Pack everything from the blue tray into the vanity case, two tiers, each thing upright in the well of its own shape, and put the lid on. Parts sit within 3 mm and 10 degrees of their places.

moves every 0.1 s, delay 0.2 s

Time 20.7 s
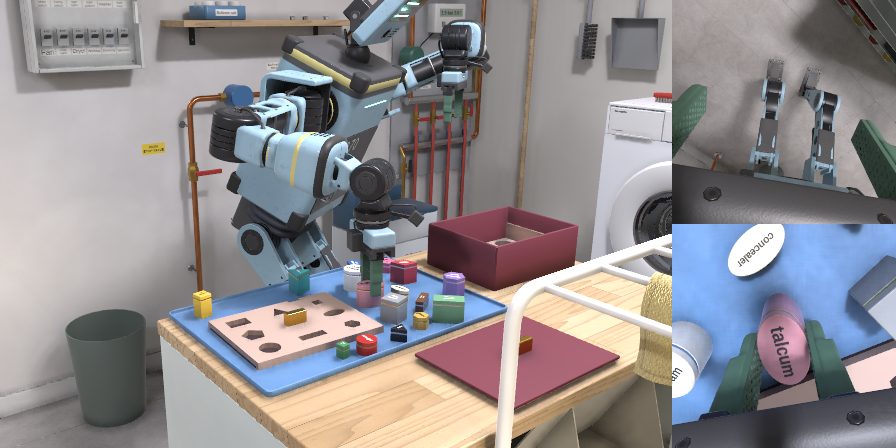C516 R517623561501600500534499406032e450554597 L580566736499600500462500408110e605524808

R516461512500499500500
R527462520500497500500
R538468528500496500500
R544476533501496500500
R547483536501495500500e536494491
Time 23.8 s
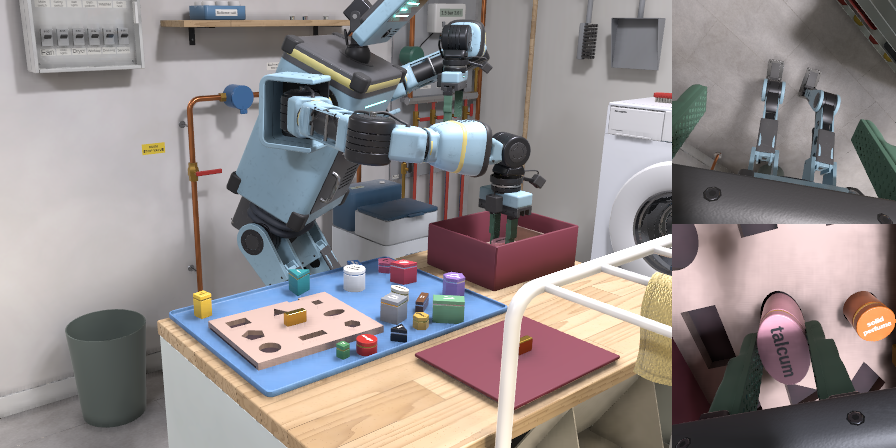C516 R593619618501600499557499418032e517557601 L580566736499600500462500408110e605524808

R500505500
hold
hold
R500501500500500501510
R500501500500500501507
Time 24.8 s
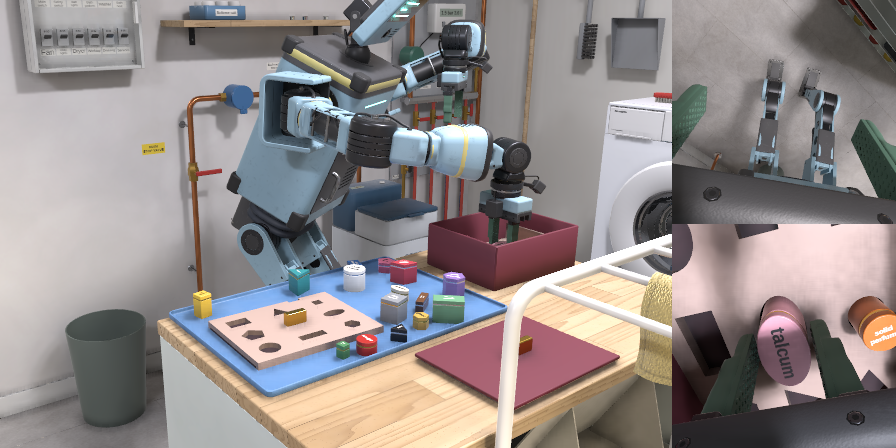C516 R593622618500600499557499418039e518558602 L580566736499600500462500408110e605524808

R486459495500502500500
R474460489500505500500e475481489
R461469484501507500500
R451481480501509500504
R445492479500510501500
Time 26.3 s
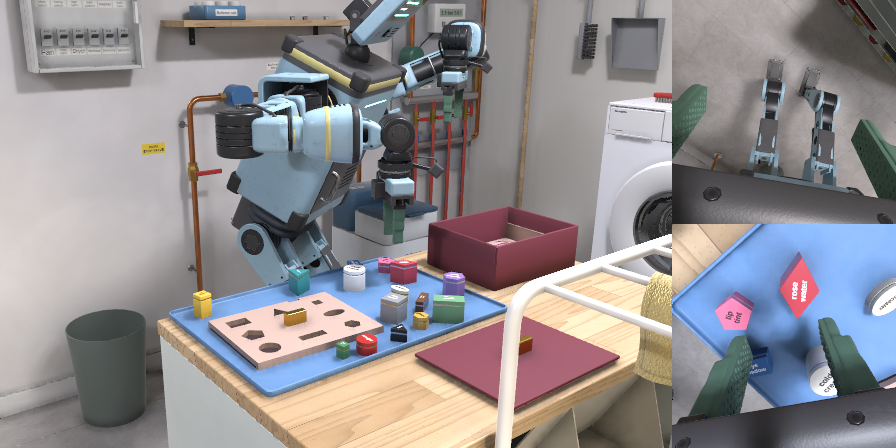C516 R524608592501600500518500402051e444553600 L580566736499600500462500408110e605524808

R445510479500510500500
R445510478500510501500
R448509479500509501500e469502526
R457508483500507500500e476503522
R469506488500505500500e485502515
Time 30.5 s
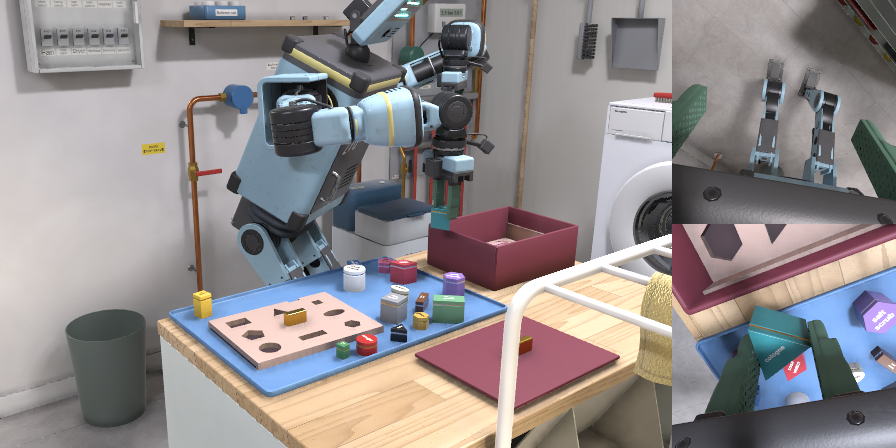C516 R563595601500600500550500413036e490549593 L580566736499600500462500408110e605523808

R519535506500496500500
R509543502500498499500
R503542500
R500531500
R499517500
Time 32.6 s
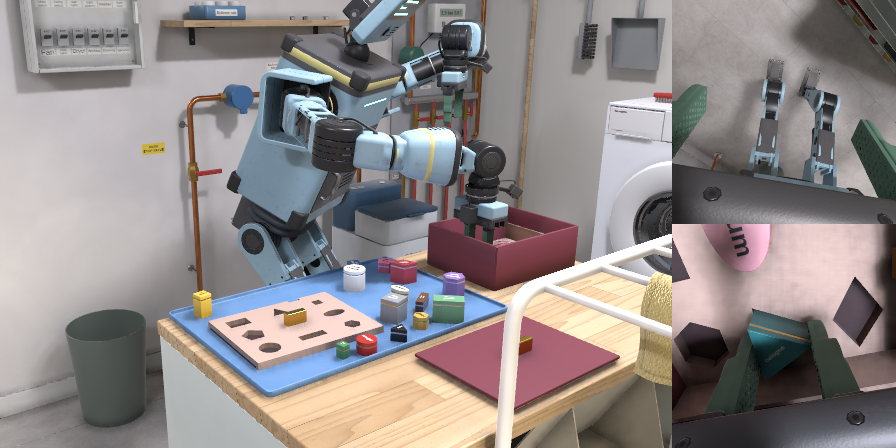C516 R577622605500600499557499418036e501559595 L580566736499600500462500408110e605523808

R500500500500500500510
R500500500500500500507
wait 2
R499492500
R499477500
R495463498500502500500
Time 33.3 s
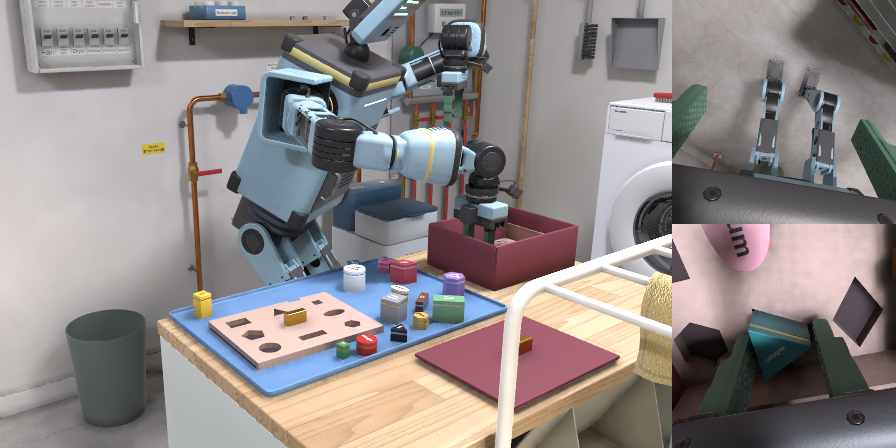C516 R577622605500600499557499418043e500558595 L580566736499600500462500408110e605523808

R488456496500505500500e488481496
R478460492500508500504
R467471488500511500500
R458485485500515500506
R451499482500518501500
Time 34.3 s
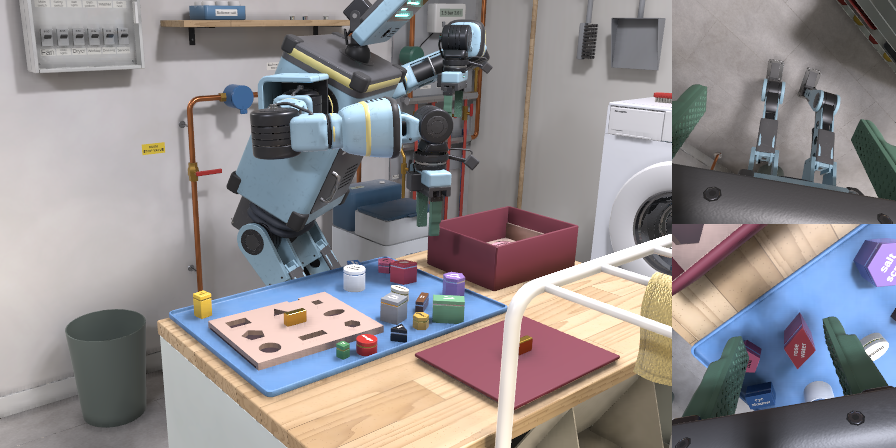C516 R542604593501600500517500401058e462552594 L580566736499600500462500408110e605524808

R448517481500519500500
R454516483500517500500
R464515487500513501500e472503513
R478510492500508501500e484503509
R491504497
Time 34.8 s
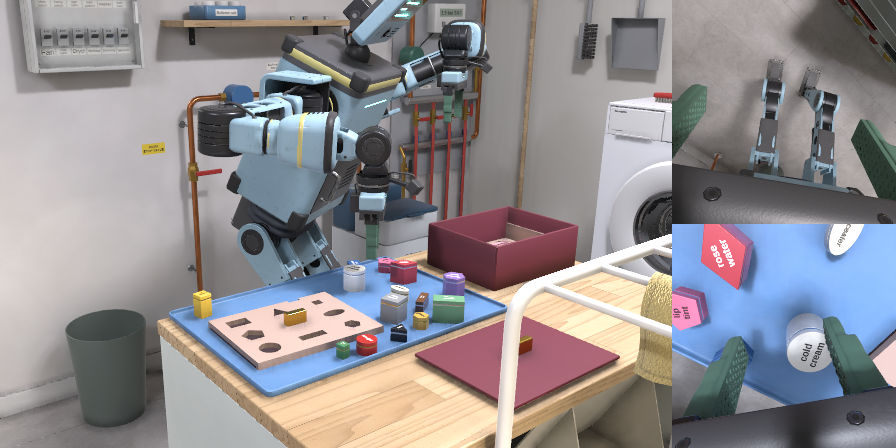C516 R515613584501600500483500401058e439552603 L580566736499600500462500408110e605524808

R498501500500501500500
R501500500
hold
R499503500
R497507499
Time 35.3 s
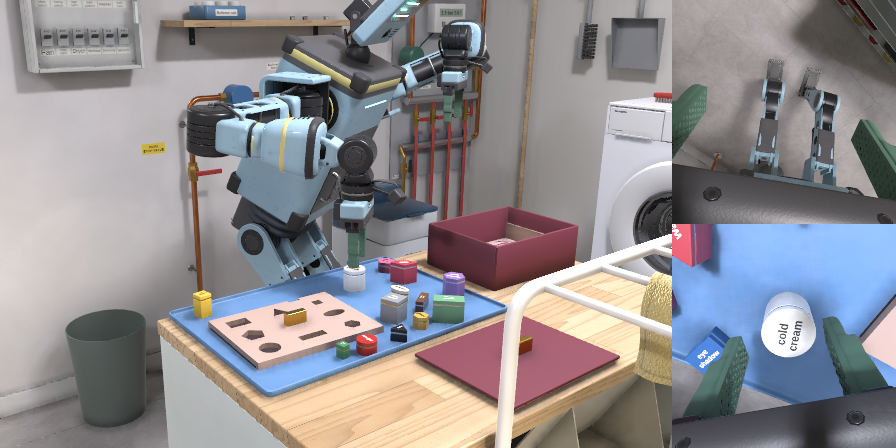C516 R511615582501600500478500403058e437553604 L580566736499600500462500408110e605524808

R497510499
R499512500
R500512500
R500511500
R500509500
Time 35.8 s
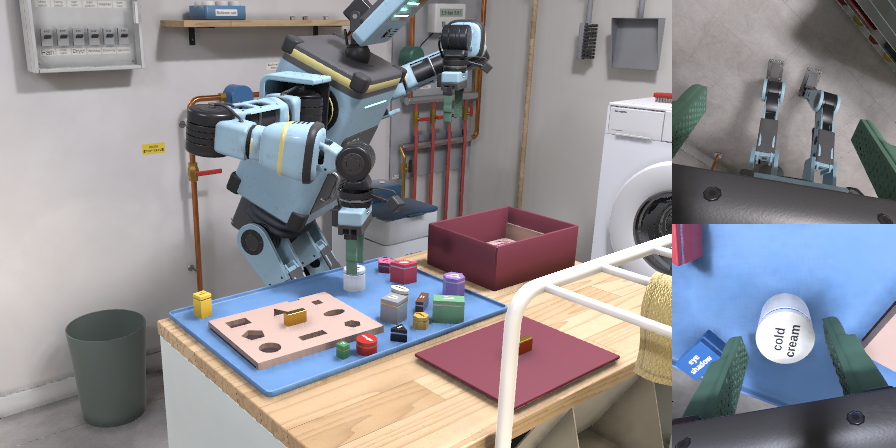C516 R510620582501600500478500402058e437552604 L580566736499600500462500408110e605524808

hold
hold
R500500500500500500479
hold
hold
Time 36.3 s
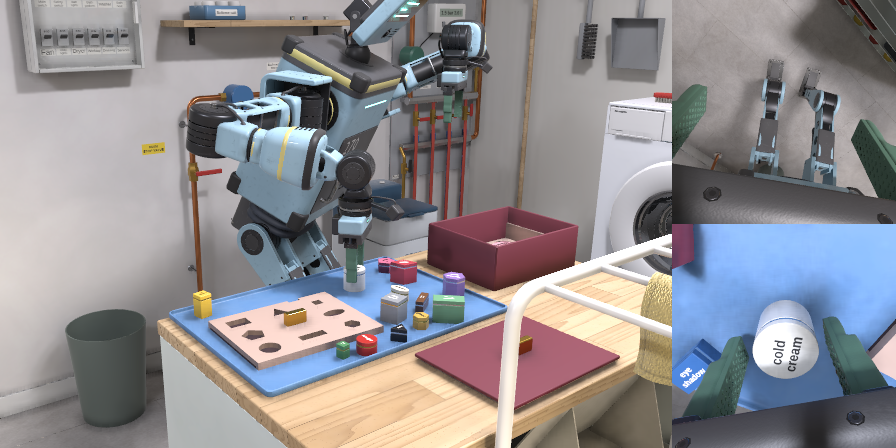C516 R510623582501600500478500402058e437552603 L580566736499600500462500408110e605524808

hold
hold
hold
R502483502
R507466505
R520459513500501500500
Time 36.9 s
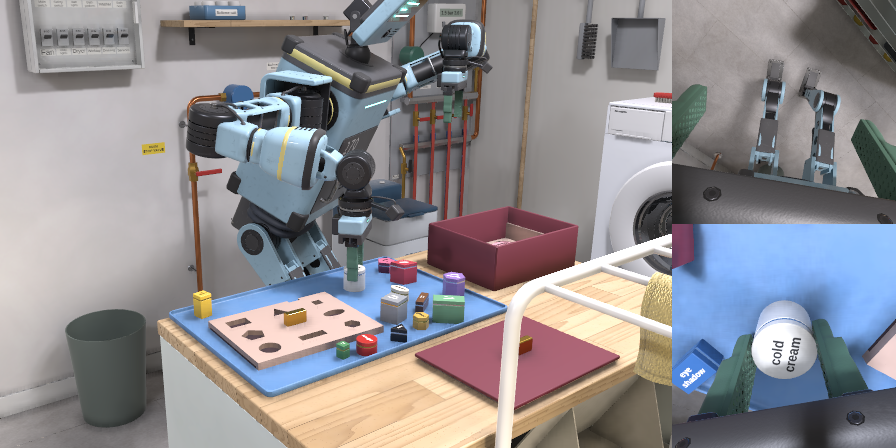C516 R510622582501600500478500402042e437552604 L580566736499600500462500408110e605524808

R533461522500502500500
R543468529500503501500
R549476534500504501500
R553483536500504500500
R554488536501504499500e556497485
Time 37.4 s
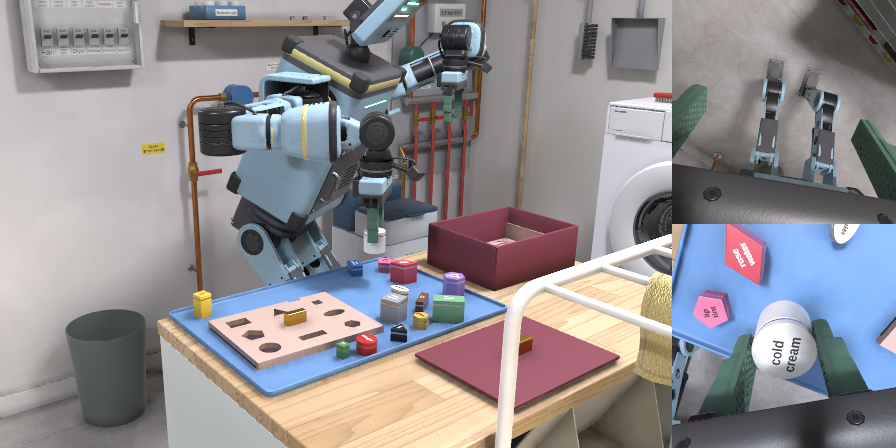C516 R526603593500600500474500403042e452552597 L580566736499600500462500408110e605524808

R553491536501503500500e559494490
R554492536500503500500e563492495
R554494538500504500500
R554494538500504499500
R554494537500504499500
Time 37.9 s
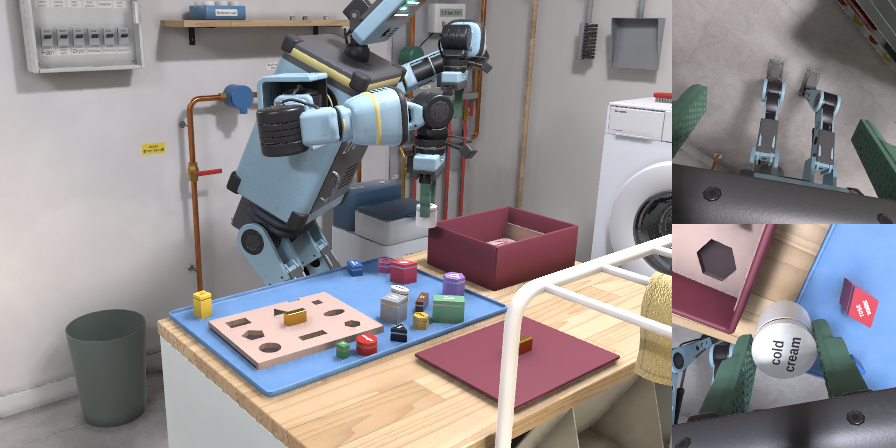C516 R555596612500600500468500405042e485550592 L580566736499600500462500408110e605523808

R554493536500504499500
R554493537500504499500e561493521
R553493536500503499500e557492525
R548494533500503499500e551495527
R541496528500503499500e541496526
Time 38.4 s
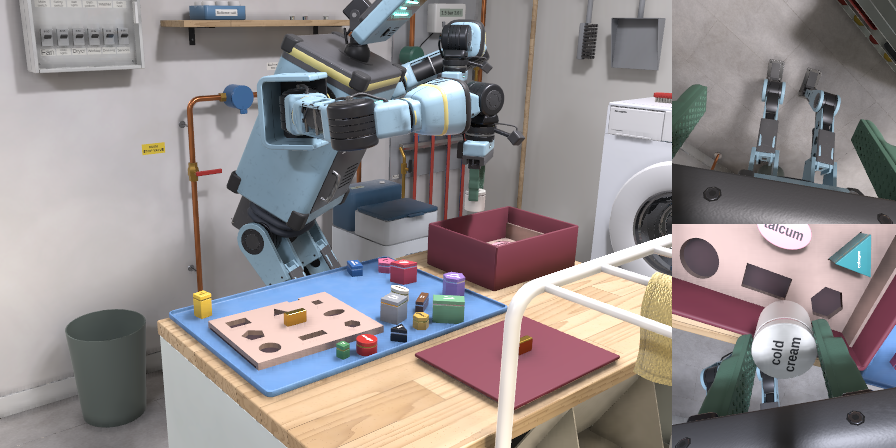C516 R585593633500600499461500408042e518547602 L580566736499600500462500408110e605524808

R527508518
R515521509
R506540503
R501551500
R499548500
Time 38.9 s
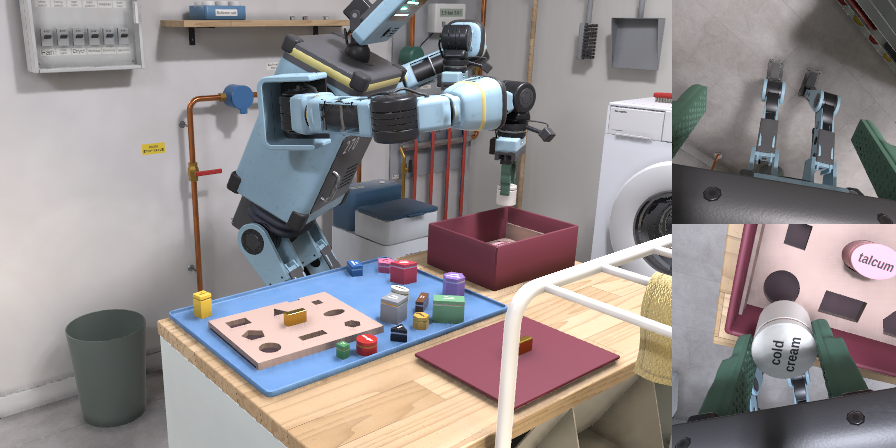C516 R601598643501600499458499409042e531550610 L580566736499600500462500408110e605524808

R500535500
R500518500
hold
hold
hold
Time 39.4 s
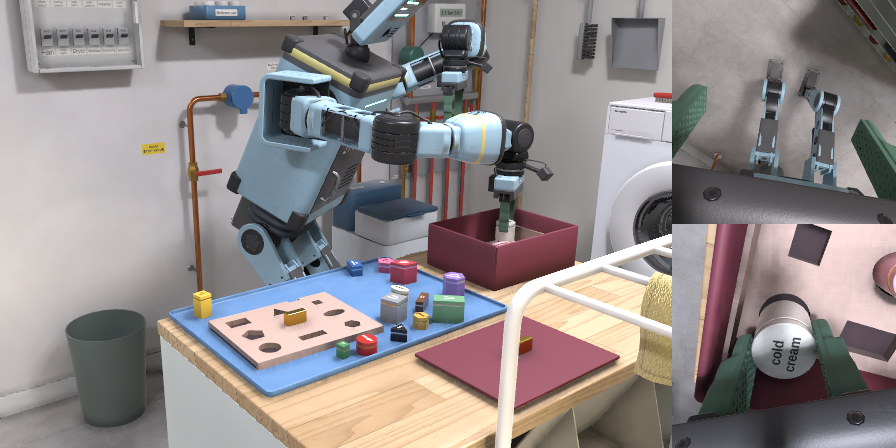C516 R601616643501600499458500409042e531558610 L580566736499600500462500408110e605523808

hold
R500502500500501500500
R501504500
R501506500
R500506500
R500506500
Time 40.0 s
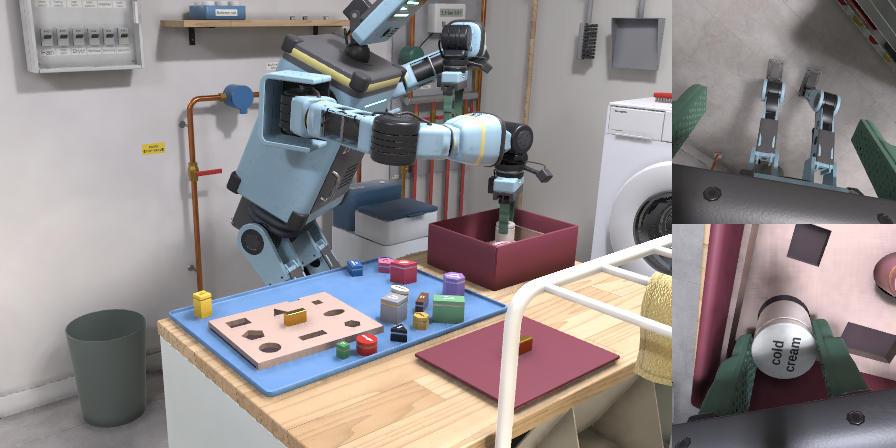C516 R601617643501600499457500410042e531559610 L580566736499600500462500408110e605523808

R500506500
R500506500
R500505500
R500504500
hold
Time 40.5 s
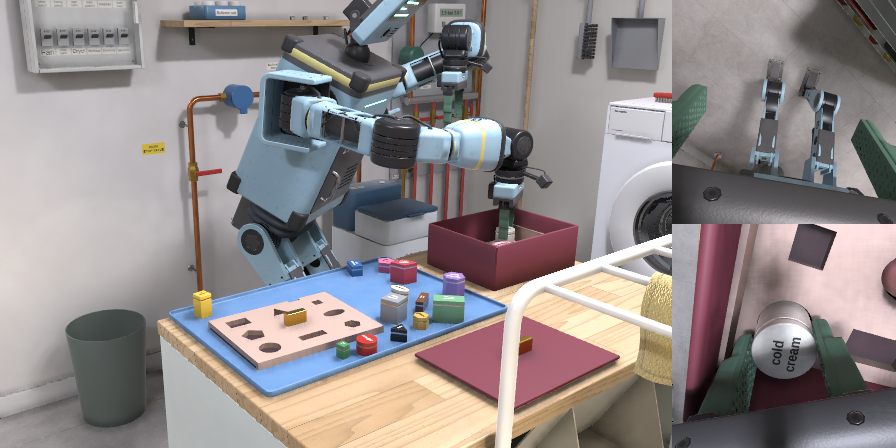C516 R601621643501600499457500410042e531560611 L580566736499600500462500408110e605524808

hold
R500500500500500500510
R500500500500500500507
R500499499
R500487499
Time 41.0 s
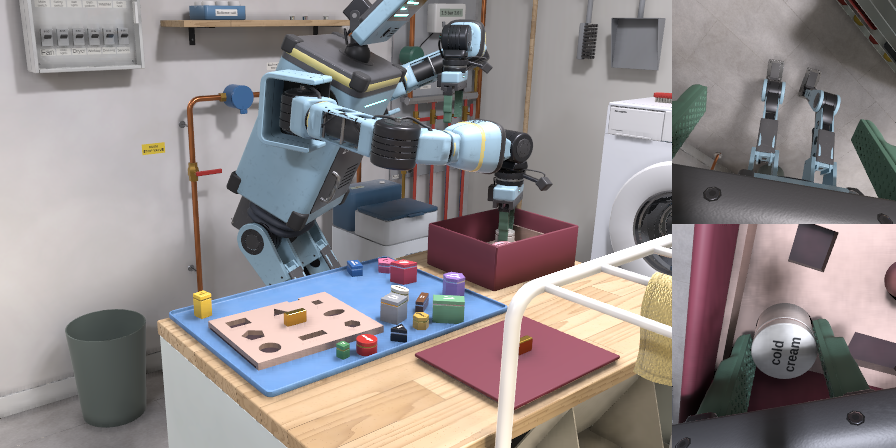C516 R601622643501600499457499410052e531561611 L580566736499600500462500408110e605523808

R499473498
R494469490
R488474479e486484488
R480481464
R473486454500500501503
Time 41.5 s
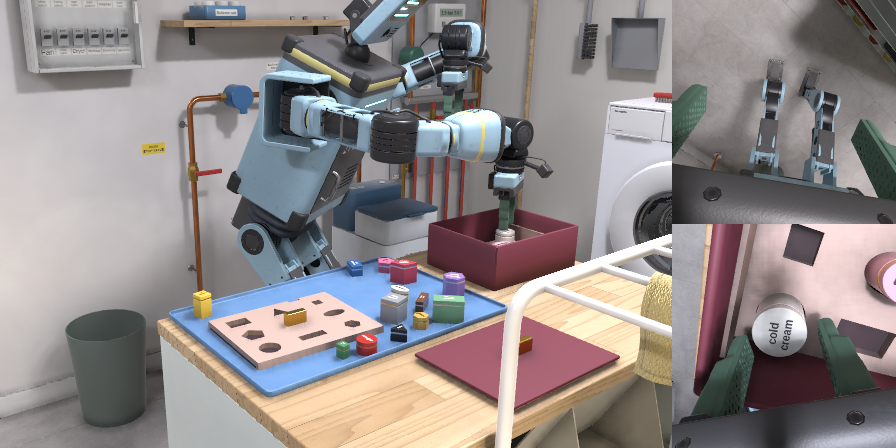C516 R599611640501600499457500410049e527555607 L580566736499600500462500408110e605524808

R470489448
R470491447500499500500
R470492447
R470492447
R470494446e465495490
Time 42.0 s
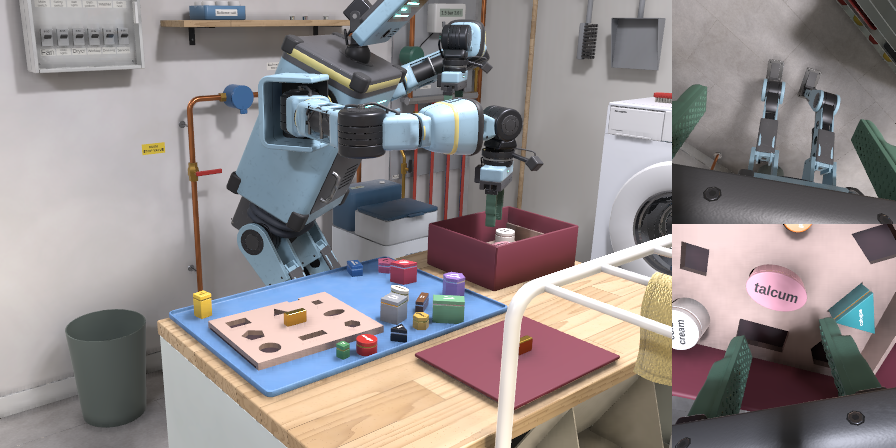C516 R585604614501600499458500409052e507553597 L580566736499600500462500408110e605524808

R470496447
R470499447500499500500
R470504447
R473512453
R478519462
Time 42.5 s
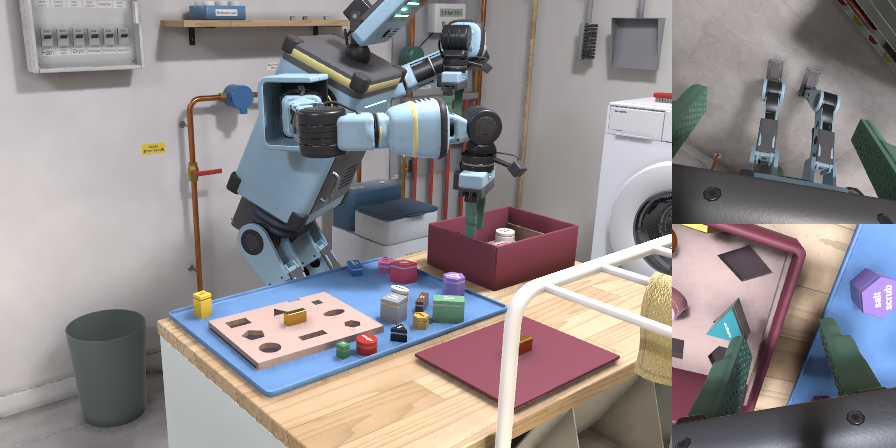C516 R568602585501600500459500409052e489552593 L580566736499600500462500408110e605524808

R486526476
R494527488
R498519496
hold
hold
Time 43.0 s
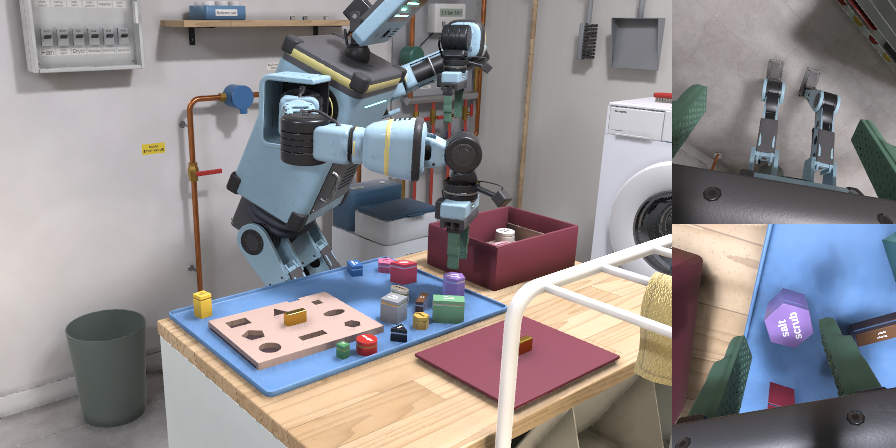C516 R559614571501600500459500409052e485556592 L580566736499600500462500408110e605524808

hold
hold
R499505501
R497510501500499500500
R497512500
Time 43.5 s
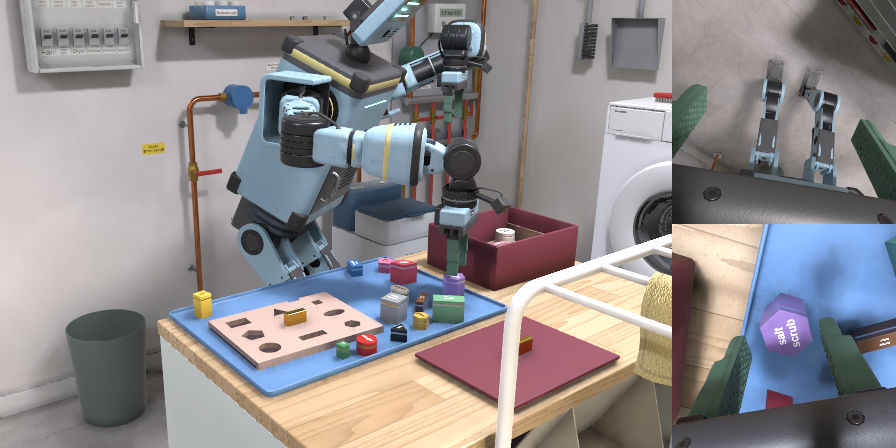C516 R559615571501600499459500409052e485556592 L580566736499600500462500408110e605524808

R499511500
R500511500
R500511500
R500507500
hold
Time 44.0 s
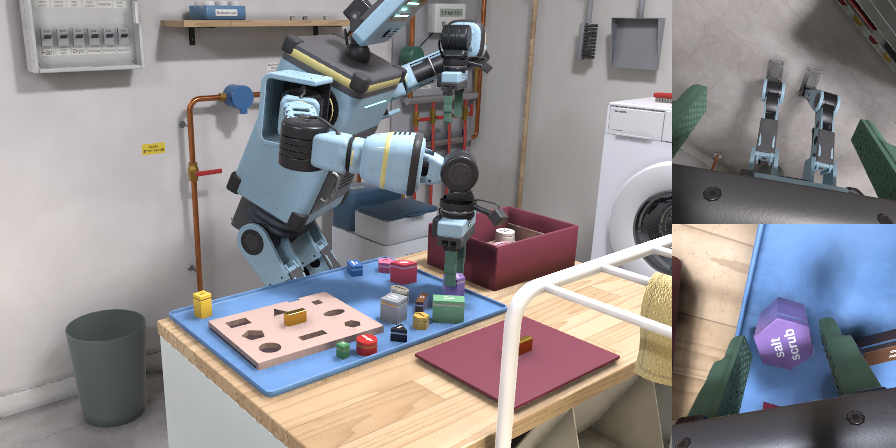C516 R559622571501600499459500409052e484558592 L580566736499600500462500408110e605524808

hold
R500500500500500500479
R500500500
hold
hold
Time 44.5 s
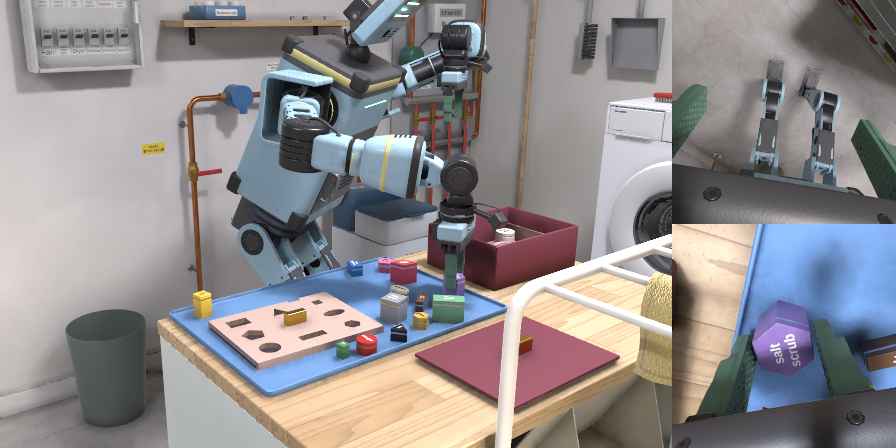C516 R559622571501600499459500409037e484558592 L580566736499600500462500408110e605524808

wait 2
R500481503e500491499
R501463507
R503452519
R505453534
R508461548500501501500
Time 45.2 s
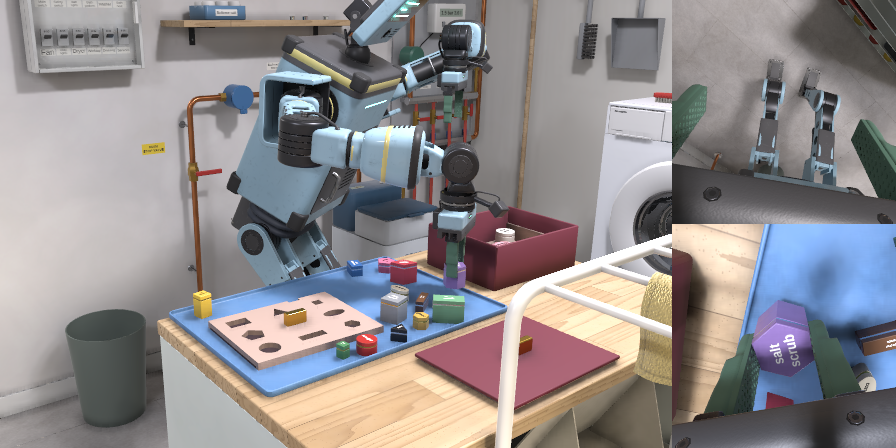C516 R559612573501600499459500409037e483554592 L580566736499600500462500408110e605524808

R510471558
R510479563e512493501
R510486562e518492502
R509498554
R507513544501501500500
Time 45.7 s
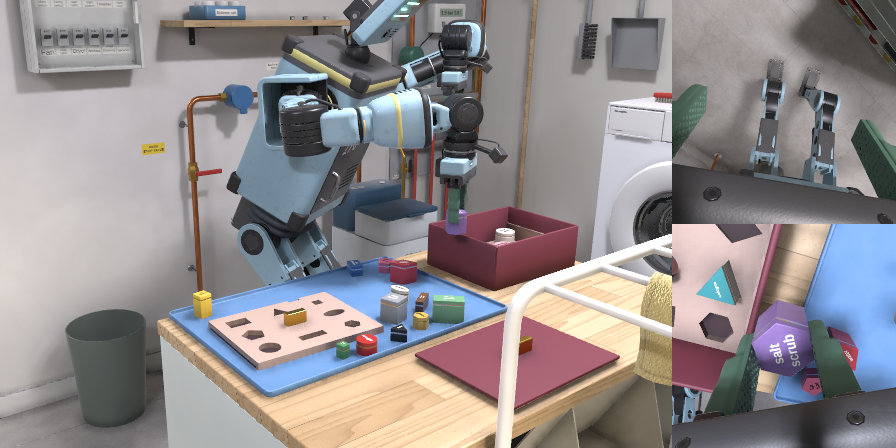C516 R564595602501600499459499409037e488549593 L580566736499600500462500408110e605524808

R505534531
R503548519
R501546510
R500535504
R500519501
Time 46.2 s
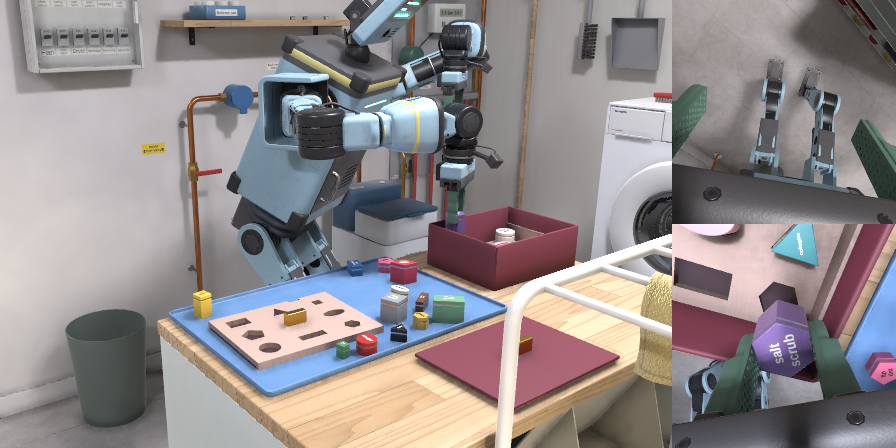C516 R567609620500600500458500409037e494555593 L580566736499600500461500408110e605524808

hold
R500501500
hold
hold
hold
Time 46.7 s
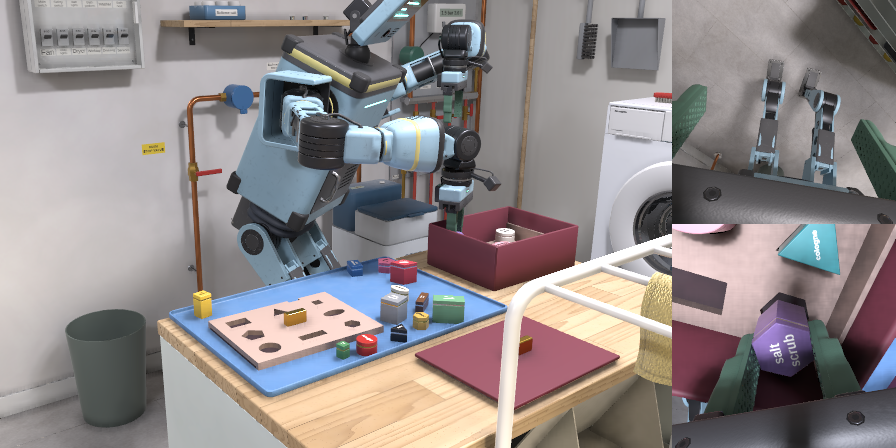C516 R567617620501600500458500409037e494557593 L580566736499600500462500408110e605524808

R500500499
R500503498
R500505498e503498501
R500506499499500501500
R501505500
R500506500
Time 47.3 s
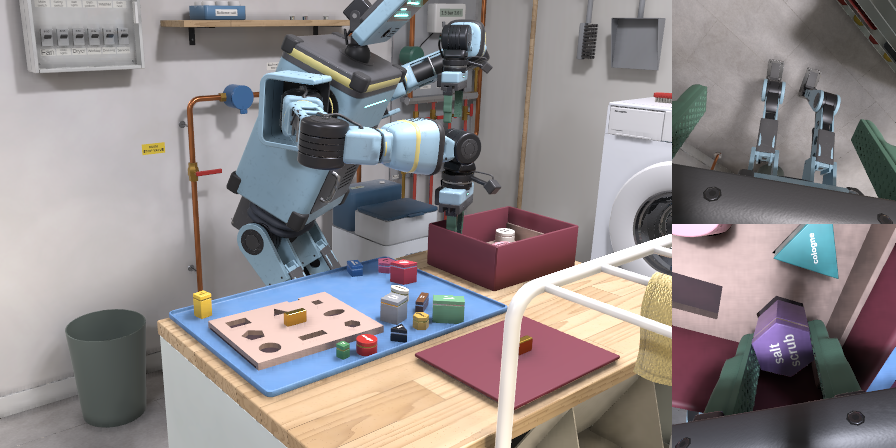C516 R567618619500600499458499409037e494556594 L580566736499600500462500408110e605524808

R500505500
R500506500
R500506500
R500504500
hold
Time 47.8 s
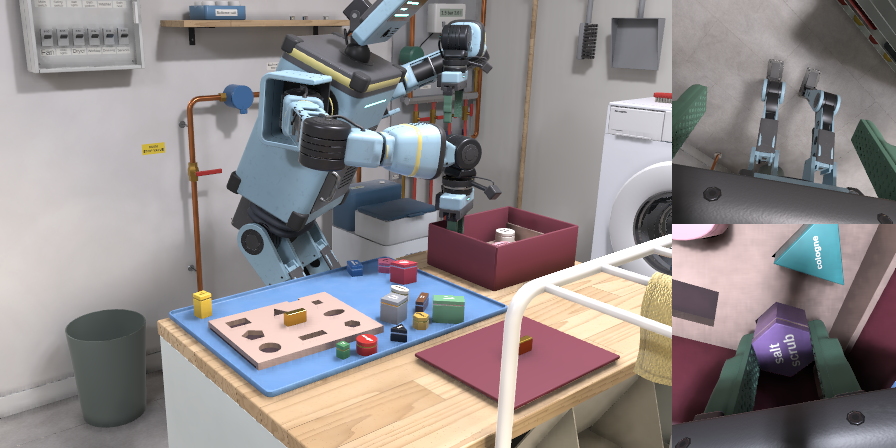C516 R567622619500600499458499409037e495558594 L580566736499600500462500408110e605524808

hold
R500500500500500500510
R500500500500500500507
hold
hold
R500497500
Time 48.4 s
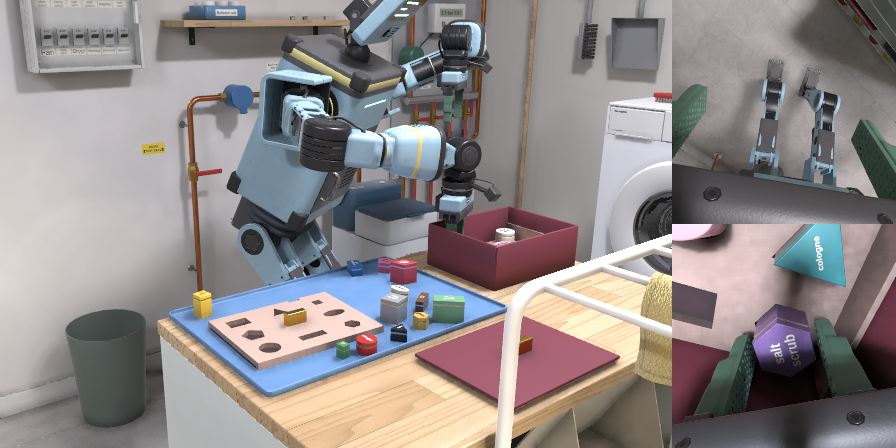C516 R567622619500600499458499409044e495558594 L580566736499600500462500408110e605524808

R500483500
R500466500
R500455500
R499454498500501500500
R498468489501505500500
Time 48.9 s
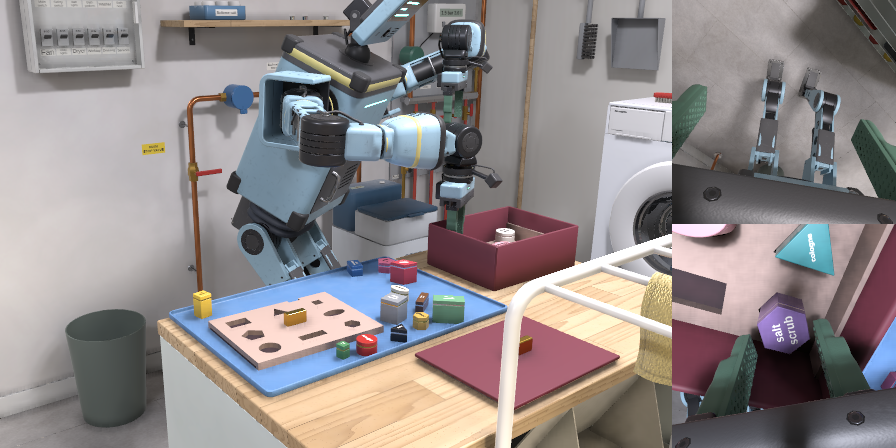C516 R567609619500600499458499409044e494554593 L580566736499600500462500408110e605524808

R496485479501510500509
R493499463500517500500
R490506448500524500507e481499498
R488509440500528500500e480499498
R488509437500529500510
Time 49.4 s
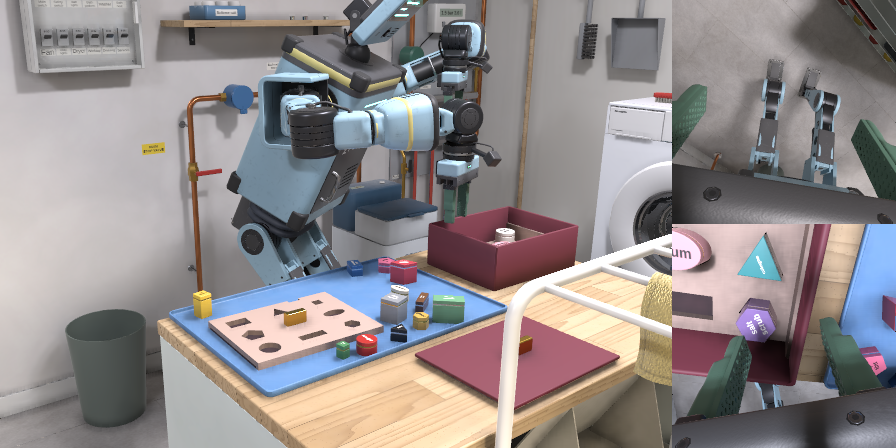C516 R564602604500600500437500423060e487552592 L580566736499600500462500408110e605523808

R488509436500529500500
R488508436499530500500
R488510436499530500500
R488512437499529500500
R489513438499529500500
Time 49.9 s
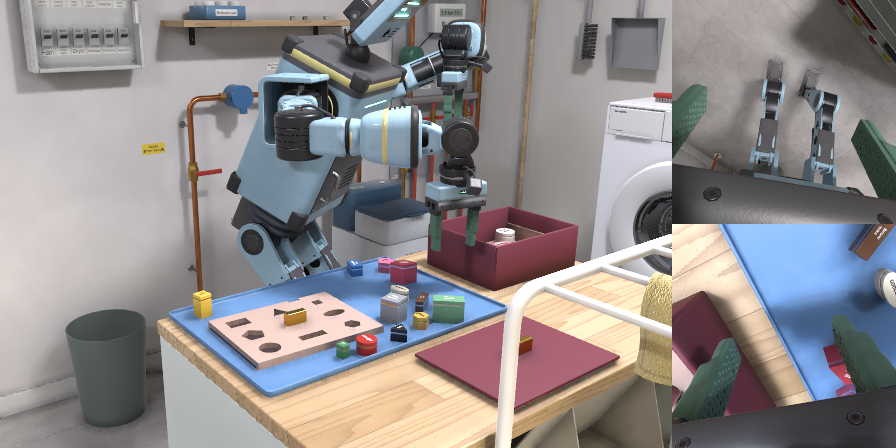C516 R557606570500600500405501468070e483553592 L580566736499600500462500408110e605524808

R490514442499527500500
R492515455499521500500
R495515470499514500500
R498510485499507500500
hold
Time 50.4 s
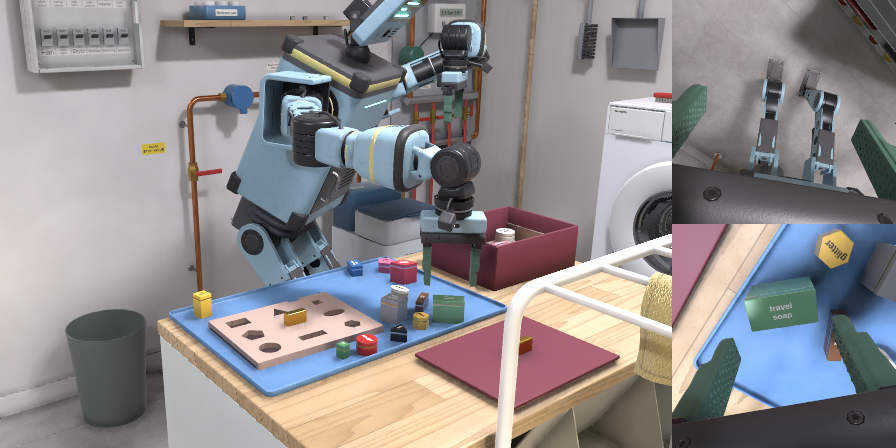C516 R551614543501600500401501511070e492556593 L580566736499600500462500408110e605524808

hold
hold
R501505502
R501510503e499500500
R501512503
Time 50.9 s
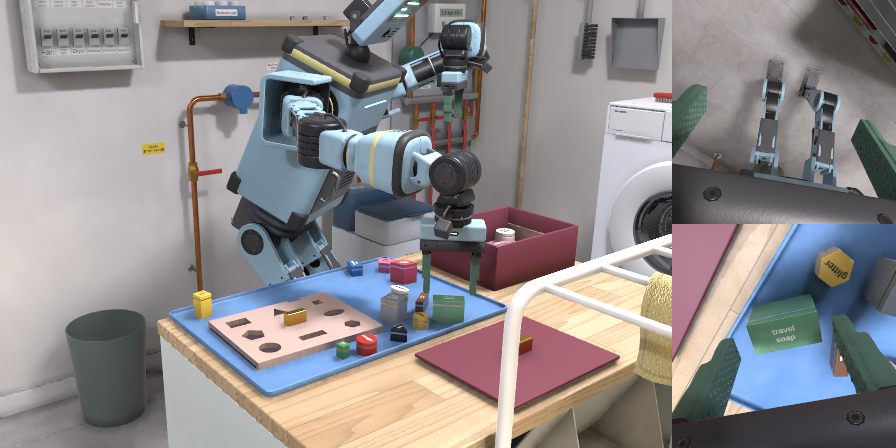C516 R551615542501600499401501513070e493557593 L580566736499600500462500408110e605524808

R501511501
R500512501
R500510500
R500506500
R500502500
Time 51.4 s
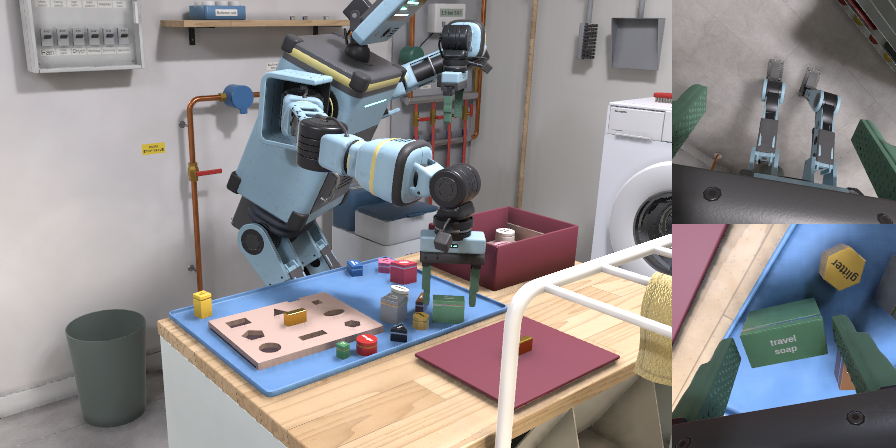C516 R551621543500600499401500512070e493558593 L580566736499600500461500408110e605523808

R500500500
R500500500500501500479
hold
R500500500500500500500
hold
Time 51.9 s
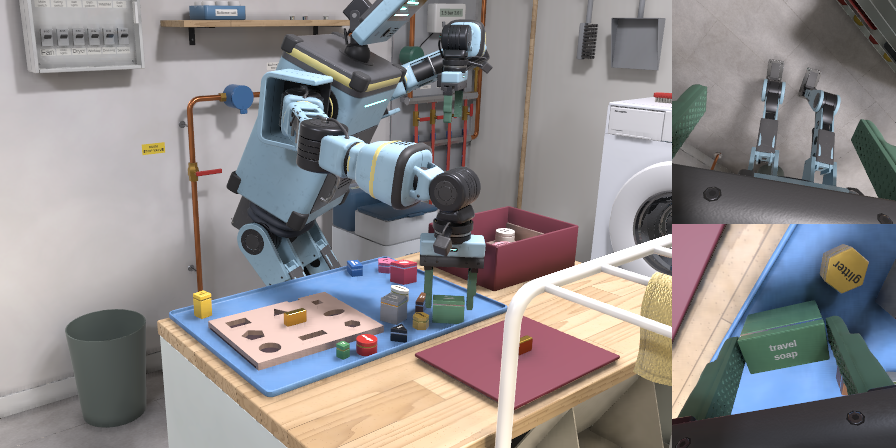C516 R552622543500600499401501513055e493558594 L580566736499600500462500408110e605523808

hold
hold
R501484501
R502467505500499500500
R505457515500496500500
R509457528500493500500
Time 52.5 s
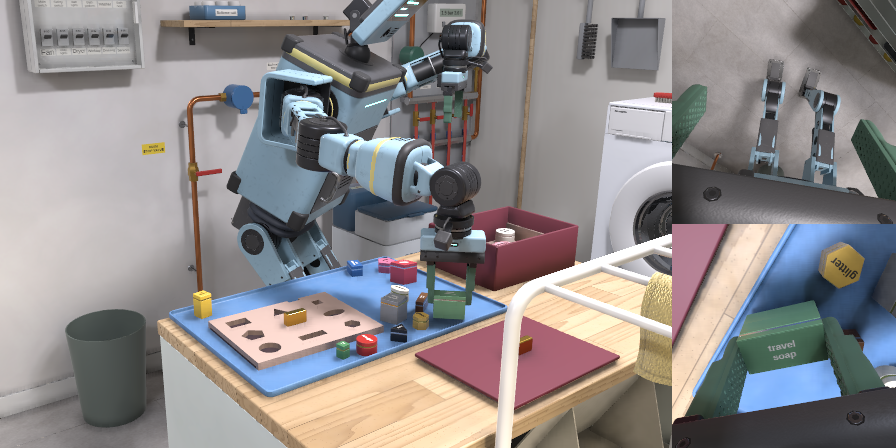C516 R552615543501600499401501513055e492556593 L580566736499600500462500408110e605523808

R514463541500490500500
R518472550501488501500
R520482555501487501500
R521489558501487500500e503494500
R521494559501486500500
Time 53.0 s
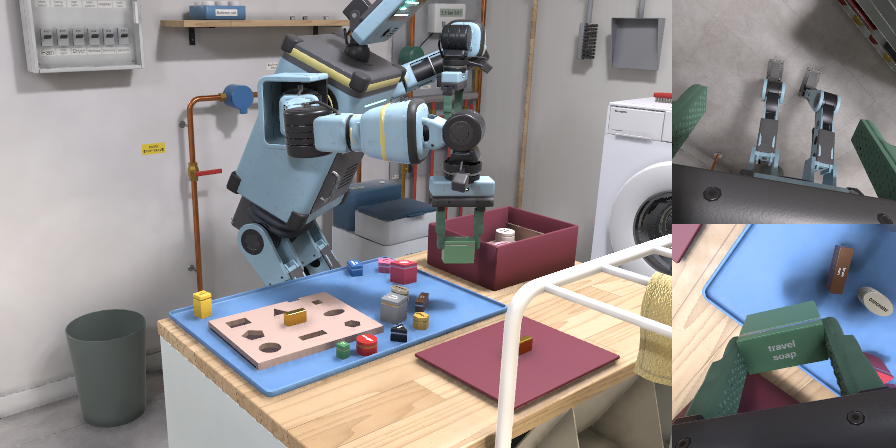C516 R560598566500600499400500494055e487551592 L580566736499600500462500408110e605523808

R521497560501486500500
R521499560501486500500
R521501559501486500500
R521503559500486500500
R521507559500486500500e527500506
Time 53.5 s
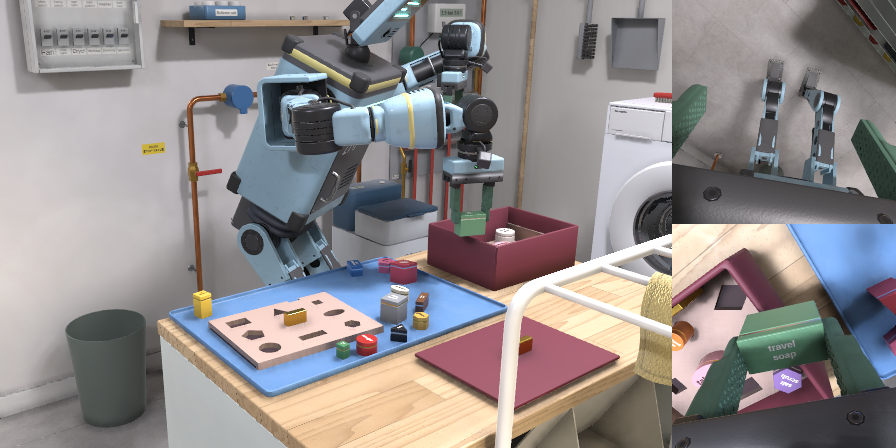C516 R571596598501600499405500469055e494550593 L580566736499600500462500408110e605524808

R521512557501486500500e530500508
R519518554501487500500e532504510
R516527545501489500500e526509509
R512534534500492500500
R507533519500496500500
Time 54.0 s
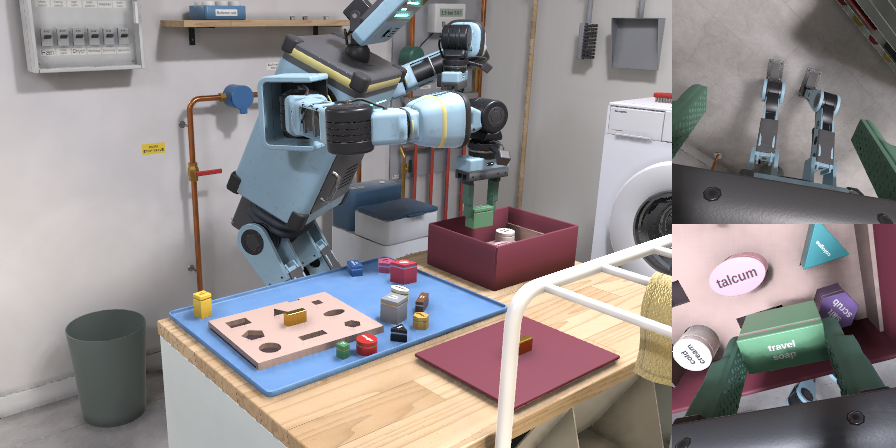C516 R582605627500600500416500446055e510552598 L580566736499600500462500408110e605524808

R502528508
R500516501
R500505499500500499500
hold
hold
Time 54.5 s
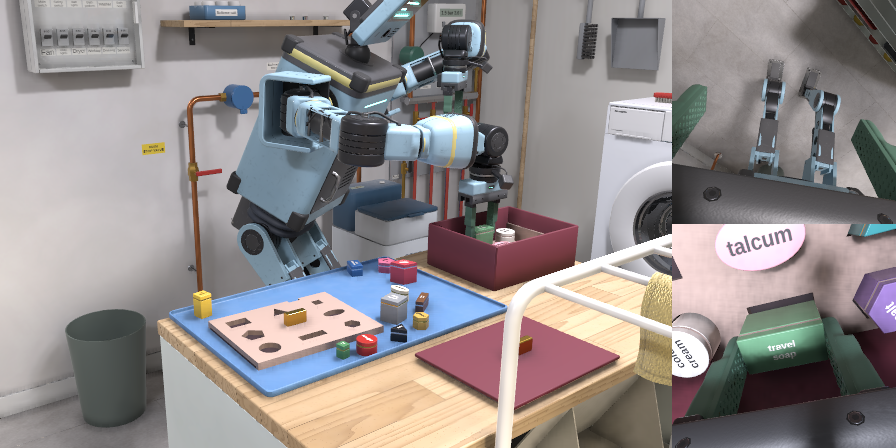C516 R584617632500600499418500443055e513557599 L580566736499600500461500408110e605524808

R500500500
R500502500
R500504500501499500500
R501505499
R501505499
R500506500
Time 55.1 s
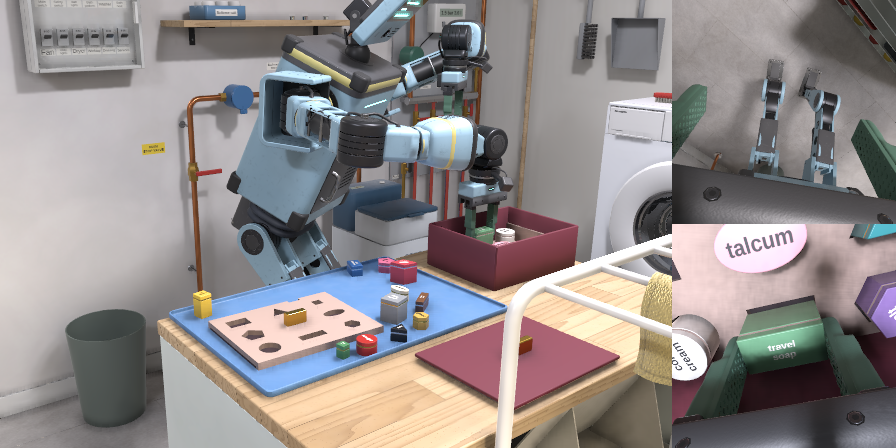C516 R584618632501600500418501443055e513558599 L580566736499600500462500408110e605524808

R500506501
R500506500
R500506500
R499505500
hold
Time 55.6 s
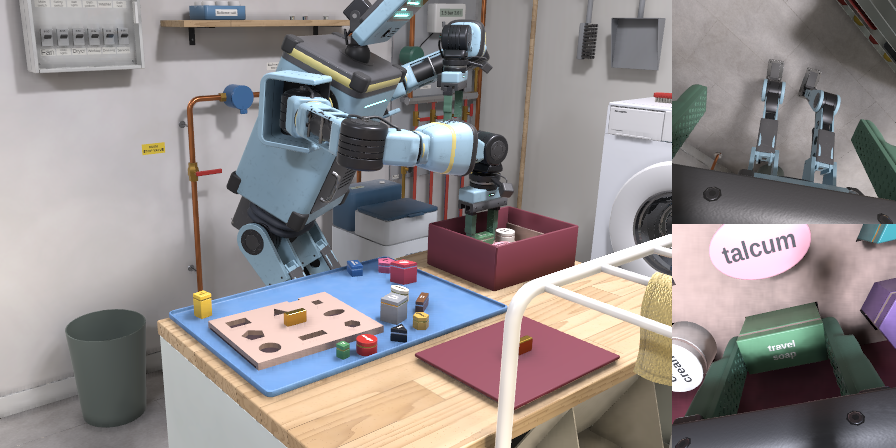C516 R584621632501600500418501442055e513559600 L580566736499600500462500408110e605524808

R500500500
hold
hold
R500500500500500500510
R500500500500500500507
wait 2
